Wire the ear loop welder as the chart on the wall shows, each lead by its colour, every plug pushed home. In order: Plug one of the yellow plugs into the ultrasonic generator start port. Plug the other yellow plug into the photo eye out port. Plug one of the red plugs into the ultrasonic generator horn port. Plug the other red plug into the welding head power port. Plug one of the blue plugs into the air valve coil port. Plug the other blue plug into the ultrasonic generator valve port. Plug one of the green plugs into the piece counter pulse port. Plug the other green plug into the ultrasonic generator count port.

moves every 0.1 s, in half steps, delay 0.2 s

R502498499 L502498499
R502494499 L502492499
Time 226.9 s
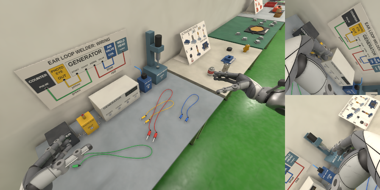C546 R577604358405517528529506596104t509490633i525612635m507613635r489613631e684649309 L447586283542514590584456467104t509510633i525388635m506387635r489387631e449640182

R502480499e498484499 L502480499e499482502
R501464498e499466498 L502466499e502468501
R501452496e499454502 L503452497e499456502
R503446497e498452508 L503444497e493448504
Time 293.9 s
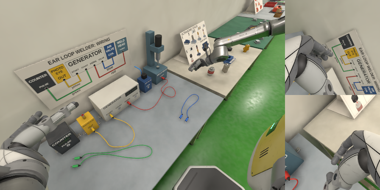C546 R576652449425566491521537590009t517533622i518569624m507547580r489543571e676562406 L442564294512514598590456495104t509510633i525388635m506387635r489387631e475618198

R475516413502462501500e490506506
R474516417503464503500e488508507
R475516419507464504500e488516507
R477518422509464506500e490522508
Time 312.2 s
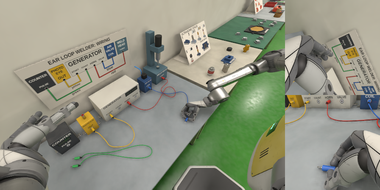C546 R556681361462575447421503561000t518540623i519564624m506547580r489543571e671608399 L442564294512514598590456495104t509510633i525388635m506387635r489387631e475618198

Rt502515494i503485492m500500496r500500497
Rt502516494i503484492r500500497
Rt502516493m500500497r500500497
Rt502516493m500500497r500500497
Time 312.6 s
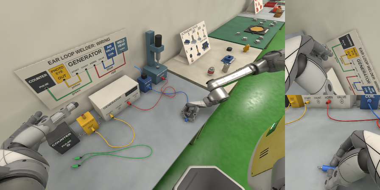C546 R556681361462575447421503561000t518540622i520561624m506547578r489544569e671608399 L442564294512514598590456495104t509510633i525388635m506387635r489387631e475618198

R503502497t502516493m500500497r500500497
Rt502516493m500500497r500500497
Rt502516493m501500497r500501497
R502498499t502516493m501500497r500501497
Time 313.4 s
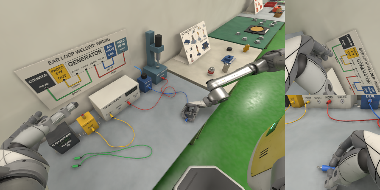C546 R556681361462575446421504561000t518541623i520561624m507547570r489545563e671608400 L442564294512514598590456495104t509510633i525388635m506387635r489387631e475618198

R474468512492522498500t501508497i500493497m500501499
R465472516488528497500i501492496
R458474518488532497500t501510496i502490495
R456476520489534495500t501512495i502489494
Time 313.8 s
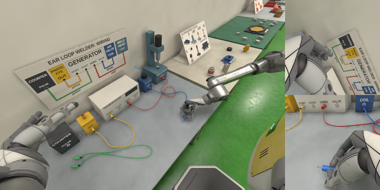C546 R553675363458574447427507568000t518540623i519561624m507548567r489547560e672610398 L442564294512514598590456495104t509510633i525388635m506387635r489387631e475618198

R455476521487536495500t501513495i502488494
R455476521486536496500t502515494i503486493
R454476519489536495500t502516493i503485492
R454476519489536495500t502516493
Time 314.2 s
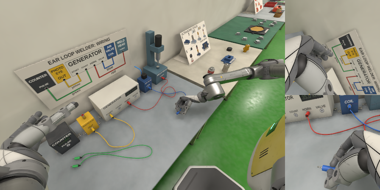C546 R541668368446570453450519585000t518541623i519561624m507549567r489547560e664623394 L442564294512514598590456495104t509510633i525388635m506387635r489387631e475618198

R453474521489536495500t502516493
R453476521489536495500t502516493
R453480521489536495500t502516493
R451486520490536497500t502516493
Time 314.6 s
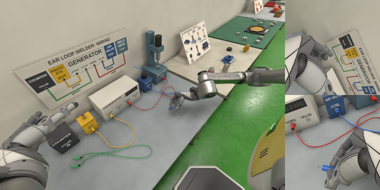C546 R532664372438568460472528592000t518541623i519561624m507549567r489547560e655630391 L442564294512514598590456495104t509510633i525388635m506387635r489387631e475618198

R449492520494536498500t502516493
R447500519496536499500t502516493
R445506521496538499500t502516493e411504500
R445510521497538497500t502516493e404460535
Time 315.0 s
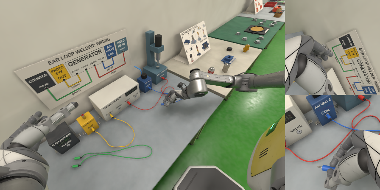C546 R520661377431567473498536593000t518541623i519561624m507549567r489547560e639637388 L442564294512514598590456495104t509510633i525388635m506387635r489387631e475618198

R445508523499538498500t502516493e401438549
R446506525498538499500t502516493e401442532
R446506523496538499500t502516493e404456512
R447508521497536497500t502516493e405466498
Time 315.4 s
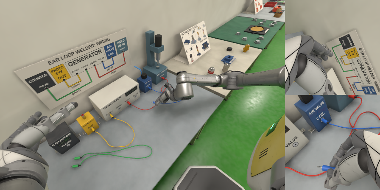C546 R507663383427567491524538589000t518541623i519561624m507549567r489547560e619632392 L441564294512514598590456495104t509510633i525388635m506387635r489387631e475618198

R447510521497534497500t502516493e408474489
R448512524496534499500t502516493e415472486
R452516527496530499500t502516493e421464488
R459520531499524498500t502516493e431460488
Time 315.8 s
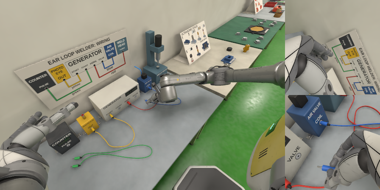C546 R493666389428568512551540576000t518541623i519561624m507549567r489547560e595622392 L442564294512514598590456495104t509510633i525388635m506387635r489387631e475618198

R467522531499518498500t502516493e443466489
R477518525498512499500t502516493e457474491
R487512517498508499500t502516493e471482492
R494506509t502516493e483488495
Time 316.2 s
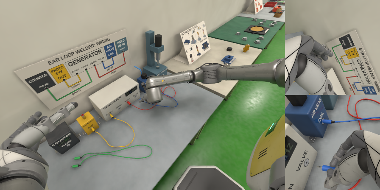C546 R485671396431569523563541566000t518541623i519561624m507549567r489547560e585616390 L441564294512514598590456495104t509510633i525388635m506387635r489387631e475618198

R499500502t501514494i502487493
R502498501500500500500t501509496i502491496
Rt501508497i502493497
Rt501508497
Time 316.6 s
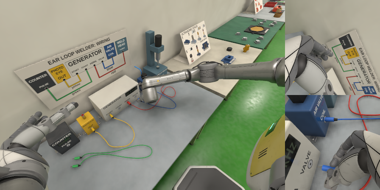C546 R483673398433570524565541564000t518541623i519561624m507549567r489547560e581614390 L442564294512514598590456495104t509510633i525388635m506387635r489387631e475618198

Rt501508497
Rt500508497
R501498502
R498498506500502500500e488490499
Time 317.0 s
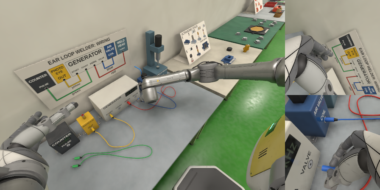C546 R483673398433570525566541564000t518541623i520562624m507549567r489547560e581614390 L442564294512514598590456495104t509510633i525388635m506387635r489387631e475618198

R496498509499504498500t501509497i500492496e482482497
R493496513499504498500e480480497
R492496514t501509496i501491496e482480497
R493498513t501510496e484482498
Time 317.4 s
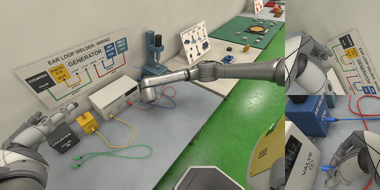C546 R482673399434570525567541562000t518541623i520561624m507549567r489547560e579612390 L442564294512514598590456495104t509510633i525388635m506387635r489387631e475618198

R495496511t501510496e485482500
R498496508t501510496e487484501
R498496506t501510496
Rt501512495i502489494
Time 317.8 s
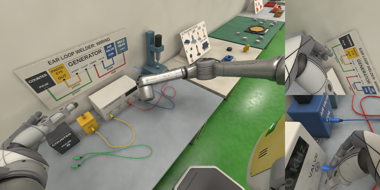C546 R480673402434571526568540562000t518541623i519561624m507549567r489547560e576608390 L442564294512514598590456495104t509510633i525388635m506387635r489387631e475618198

Rt501513495i502488494
Rt502514494i503487493
Rt502516493i503485492
Rt502516493
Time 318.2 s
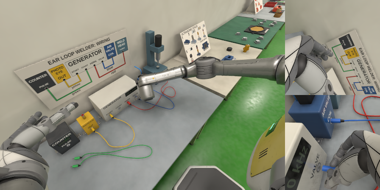C546 R479673403434571526567540562000t518541623i519561624m507549567r489547560e575606390 L442564294512514598590456495104t509510633i525388635m506387635r489387631e475618198

Rt502516493
Rt503521490i503480488
R499498502t503523489i503479487e492492498
Rt503523489e490490497
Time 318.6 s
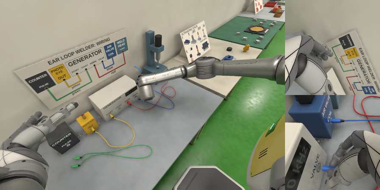C546 R479673403434571526567540562000t518541623i520561624m507549567r489547560e575606390 L442564294512514598590456495104t509510633i525388635m506387635r489387631e475618198

Rt503523489
Rt503523489i504478487
R498498506t503523488e490490497
R496498507t503523488e486484498
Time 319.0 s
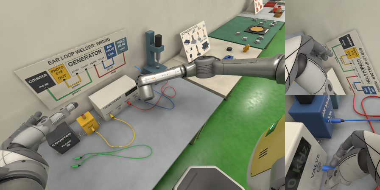C546 R479673403434571526568540562000t518541623i519561624m507549567r489547560e575605390 L442564294512514598590456495104t509510633i525388635m506387635r489387631e475618198

R496496509t503523488e486482498
R494498509t503523488e487486495
R491496512t503523489e485486494
R490498514t503523489
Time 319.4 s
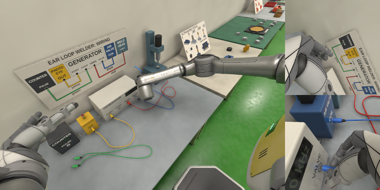C546 R478673403434571526567540562000t518541623i519561624m507549567r489547560e573602390 L442564293512514598590456495104t509510633i525388635m506387635r489387631e475618198

R490498516t503523489
Rt503523489
Rt503523489
Rt503524489
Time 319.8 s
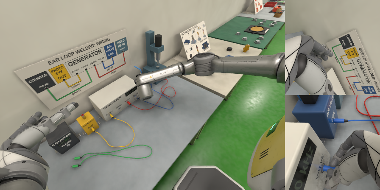C546 R477673405434571526568540562000t518541623i519561624m507549567r489547560e572600390 L442564293512514598590456495104t509510633i525388635m506387635r489387631e475618198

Rt503524489
Rt502522489i504479487
R498498506t501511496i502489495
R499498502t500499500i500499500
R502498501i500501500
Rt500499500
R502498499t500499500i500501500
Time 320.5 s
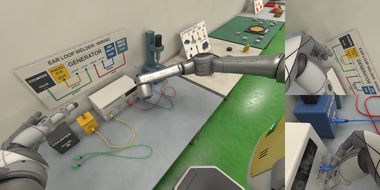C546 R477673405434571526568540562000t518540623i519561624m507549567r489547560e572600390 L442564294512514598590456495104t509510633i525388635m506387635r489387631e475618198

R503494497t500499500i500502500
R506490493t499494500i499506500m500500501r500499501
R510486492t499493499i499508499m500499506r500498505
R516478488t499495499i499505499m500498508r500497507
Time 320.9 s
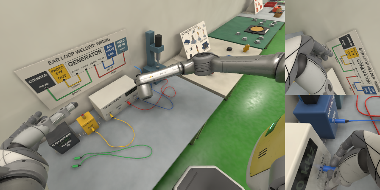C546 R477672405434571526567540562002t518538623i519563624m507549567r489547560e572600390 L441564294512514598590456495104t509510633i525388635m506387635r489387631e475618198

R519470482i500501500m500498508r500498507
R525462475m500500506r500499506
R533454469499496502500m500500504
R539444462501490502500
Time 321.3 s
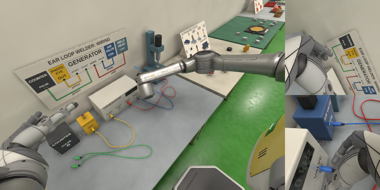C546 R480668402434571526567540562010t517532622i518570623m507547576r489544567e574598393 L442564294512514598590456495104t509510633i525388635m506387635r489387631e475618198

R541438461505486505500r500500501
R541440461507482506500
R538446464505480505500m500500501
R530458473505482505500
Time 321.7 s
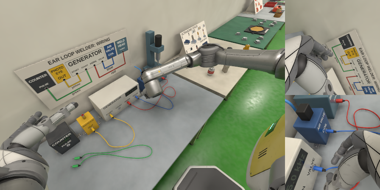C546 R487656394431568523562541567010t517532622i518569624m507547579r489543571e580592400 L442564294512513598590456495104t509510633i525388635m506387635r489387631e475618198

R519472482503488503500
R510484492501494502500
R505494497
hold
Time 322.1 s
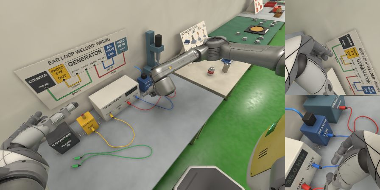C546 R493647388426565516552540576010t517532622i518569624m507547580r489543571e586587405 L442564294512514598590456495104t509510633i525388635m506387635r489387631e475618198

hold
hold
B500502500
B500509500
B500518500
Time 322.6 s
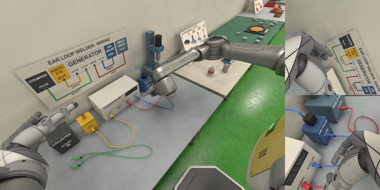C546 R493646388425564516551541576010t517532622i518569624m507547580r489543571e586587405 L442564294512514598590456495104t509510633i525388635m506387635r489387631e474618198

B500526500
B500534500
B500542500
B500549500
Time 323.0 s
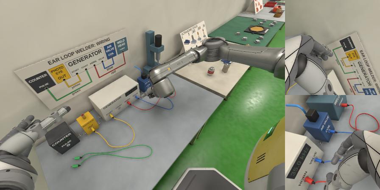C546 R489646383425564515551541576010t517532622i518569624m507547580r489543571e581587400 L437564289512514598590456495104t509510633i525388635m506387635r489387631e470618193

B500554501
B499558501
B499561500
B500563500
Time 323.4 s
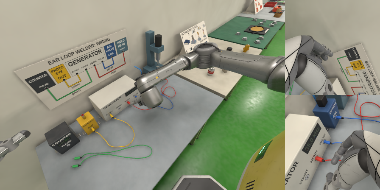C546 R473646368425564515551541576010t517532622i518569624m507547580r489543571e566587386 L422564274512514598590456495104t509510633i525388635m506387635r489387631e455618179

B500564501
B500563501
R504498501 B500561500
B500558500
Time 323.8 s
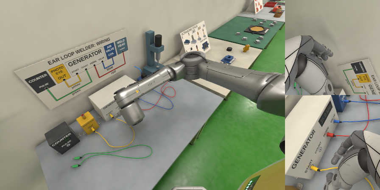C546 R451646346425564515551540576010t517532622i518569624m507547580r489543571e541587361 L399564252512514598590456495104t509510633i525388635m506387635r489387631e430618154

B500554501
B500548501
B500542500
B500535500
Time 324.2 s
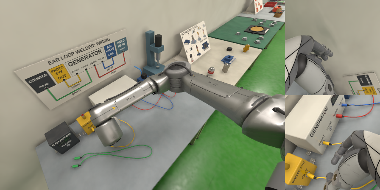C546 R435646330425565515550540576010t517532622i518569624m507547580r489543571e528587348 L383564236512514598590456495104t509510633i525388635m506387635r489387631e417618141

B500527500
B500518500
B500509500
hold
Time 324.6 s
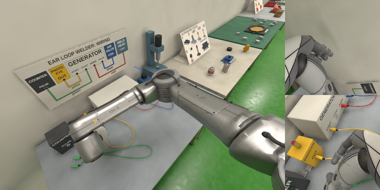C546 R423646319425565515551540576010t517532622i518569624m507547580r489543571e516587336 L371564224512513598590456495104t509510633i525388635m506387635r489387631e404618129

hold
hold
hold
hold
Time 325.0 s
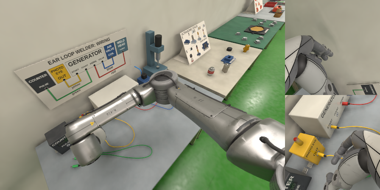C546 R422646318425564515550541576010t517532622i518569624m507547580r489543571e515587336 L371564224512514598590456495104t509510633i525388635m506387635r489387631e404618128

R501506498500496500500
R499514496502492499500
R494526492503484497500
R489538487503476497500
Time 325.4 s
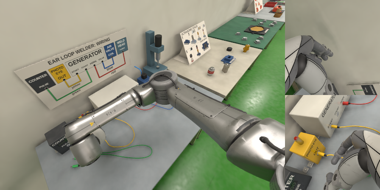C546 R422647317425565514550540577010t517532622i518569624m507547580r489543571e515587336 L370564223512513598590456495104t509510633i525388635m506387635r489387631e404618128

R486544484507470498500
R484546483509468496500
R486540484513468497500
R489532485515468500500
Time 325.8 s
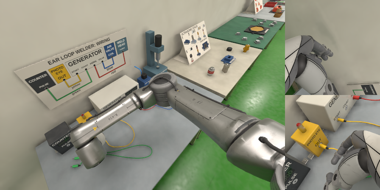C546 R419655315425566504537536586010t517532622i518569624m507547580r489543571e515590335 L371564224512514598590456495104t509510633i525388635m506387635r489387631e404618128

R491524485518470503500
R493520488520472503500
R493518488522472504500
R493516488520472503500
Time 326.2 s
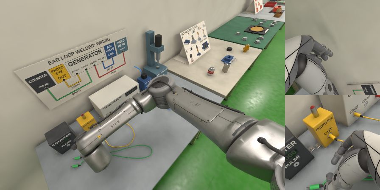C546 R415664311426567494513524596010t517532622i518569624m507547580r489543571e514592334 L371564224512514598590456495104t509510633i525388635m506387635r489387631e404618128

R493514488518474503500e469466492
R494512490515478504500e429420478
R496508493512486503500e425416470
R498502499506492500500e443440471 L502498499
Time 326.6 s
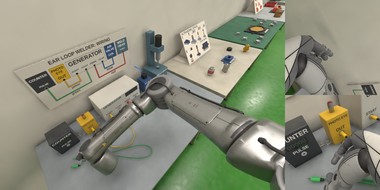C546 R413667308426566489495511599010t517532622i518569624m507547580r489543571e511589333 L371564224512514598590456495104t509510633i525388635m506387635r489387631e404618128

R501500502504496499500
hold
hold
hold
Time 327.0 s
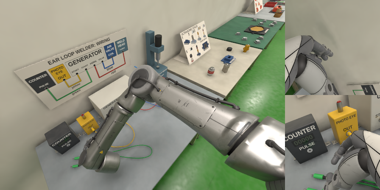C546 R412669307426566487486504599010t517532622i518569624m507547580r489543571e500576328 L370564223512513598590456495104t509510633i525388635m506387635r489387631e404618128

hold
hold
R502496499
hold
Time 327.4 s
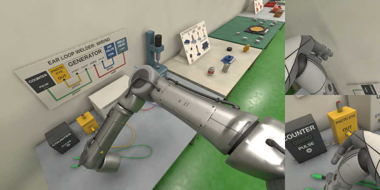C546 R412669307426566487486504599010t517532622i518569624m507547580r489543571e500576328 L371564224512514598590456495104t509510633i525388635m506387635r489387631e404618128

R502498499
hold
hold
R502498501
R496500501499500498500
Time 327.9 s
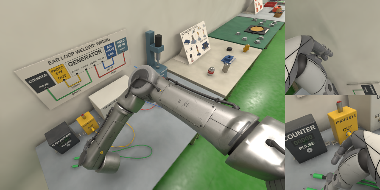C546 R412669307426566487486504599010t517532622i518569624m507547580r489543571e500576328 L371564224512514598590456495104t509510633i525388635m506387635r489387631e404618128

R484500500498500493500
R469504498497500489500
R455514499495500486500
R455524499497500489500
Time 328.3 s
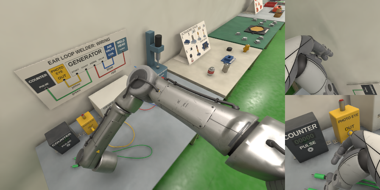C546 R409669307428569486487506599010t517532622i518569624m507547580r489543571e498575327 L371564224512514598590456495104t509510633i525388635m506387635r489387631e404618128

R468534498498500491500
R484536498e478528474
R492530498
R498522499t500503500i500497500
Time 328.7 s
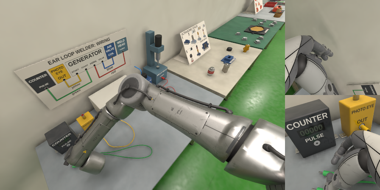C546 R401676306434574485487509599010t517532622i518569624m507547580r489543571e492578321 L370564224512514598590456495104t509510633i525388635m506387635r489387631e404618128

R502516501t500501500i500498499
R501506504t500506499i500494498m500500498r500500499
R501500513t500502500i500498500m499500500r500500501
R501502519504500501500t500502500i500498500r501500500
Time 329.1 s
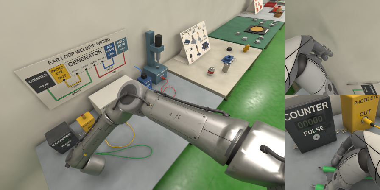C546 R400681307434574485487509599007t517534622i518567623m507547580r489543571e490582318 L371564224512514598590456495104t509510633i525388635m506387635r489387631e404618128

R501504519508502502500t500507498i501494498m500501498r500501498
R501504511510502503500t501512496i502489495m500500496r500500497
R501502504506500502500t501510497r500500497
Rt499497502i499504502m500500502r500500503
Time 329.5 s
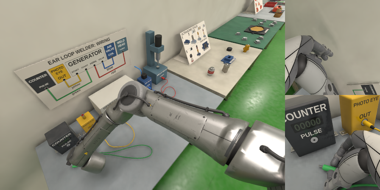C546 R399681310433574489488504599000t518539621i519562622m507547577r489544569e490583318 L371564224512514598590456495104t509510633i525388635m506387635r489387631e404618128

Rt499496502i499505503r500500503
Rt500502500i500499500
Rt501510497i502490496m500500498r500501498
Rt502515495i503485493m500500496r500500497
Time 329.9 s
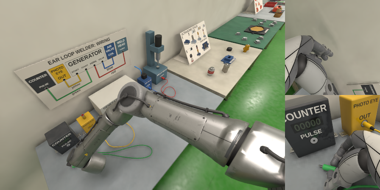C546 R399681310433574489488504599003t517537622i519565624m507547579r489543570e490584318 L371564224512514598590456495104t509510633i525388635m506387635r489387631e404618128

Rt501513495r500500497
Rt501513495i502487494m500500497r500500497
Rt501513495m500500497r500500497
Rt501513495m500500497r500501497
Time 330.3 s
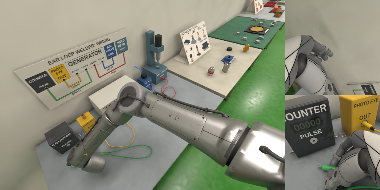C546 R399682311434574489488503599000t518540622i520561623m507547575r489543567e490584317 L371564224512514598590456495104t509510633i525388635m506387635r489387631e404618129

Rt501513495m500500497r500501497
Rt501513495m500500497r500501497
R502496499t501513495m500501497r500501497
R502492499t501513495
